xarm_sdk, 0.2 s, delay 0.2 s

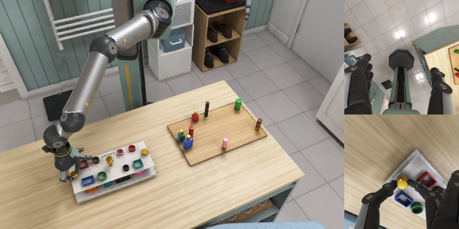R -170 -848 89, 1 0 -100, 25 97 0, 20, tips 0 -18 146, 23 104 128, 0 21 149, -23 89 140. L 484 29 315, 0 0 -100, 0 -100 0, 126, tips 0 76 145, 23 -74 147, 0 -74 147, -23 -74 147. Base. Camera 256 -1425 1122, -6 66 -75, 100 10 0
right.set_servo_cartesian([-170.1, -847.8, 89.4, 180.0, 0.3, 165.3])
right.set_gripper_position(138)
right.move_thumb(0.0, -17.7, 145.6)
right.move_index(23.0, 103.6, 128.3)
right.move_middle(0.0, 20.5, 148.7)
right.move_ring(-23.0, 88.9, 140.1)
left.set_servo_cartesian([484.1, 28.7, 315.3, -179.9, 0.1, 0.0])
left.set_gripper_position(850)
left.move_thumb(0.0, 75.7, 144.9)
left.move_index(23.0, -74.1, 146.5)
left.move_middle(0.0, -74.1, 146.5)
left.move_ring(-23.0, -74.1, 146.5)
base.move(0.0, 0.0, 0.0)

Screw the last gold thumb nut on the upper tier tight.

right.set_servo_cartesian([-169.4, -848.1, 89.2, 179.6, 0.0, 116.2])
right.set_gripper_position(38)
right.move_thumb(0.0, -10.1, 143.0)
right.move_index(23.0, 104.6, 127.2)
right.move_middle(0.0, 14.7, 147.4)
right.move_ring(-23.0, 89.8, 139.8)
left.set_servo_cartesian([484.0, 28.9, 315.3, -179.8, 0.1, 0.0])
base.move(0.0, 0.1, 0.0)
